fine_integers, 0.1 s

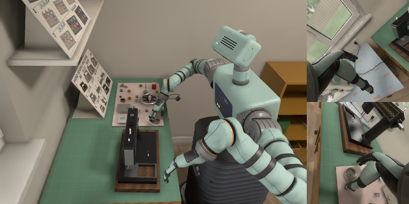R 357 -265 45, 0 0 -100, 82 57 0, 67, tips 13 0 104, 20 79 105, 5 79 105. L 413 363 342, 0 0 -100, -100 0 0, 81, tips 13 10 103, 18 -89 104, 3 -90 105. Base. Camera 604 809 966, -16 -79 -59, -98 18 3
35726,-26458,4492,-14561,-27823,28,6712,1250,-30,10444,1971,7936,10543,537,7949,10524,41324,36252,34244,22204,-22176,-34,8060,1270,1034,10331,1782,-8904,10426,343,-8954,10525,0,0,0

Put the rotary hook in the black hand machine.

35778,-26578,3158,-14568,-27820,28,4493,1250,1170,10444,1971,6736,10543,537,6749,10524,41325,36242,34238,22205,-22178,-36,8060,1268,1032,10331,1783,-8904,10426,343,-8953,10525,9,8,1
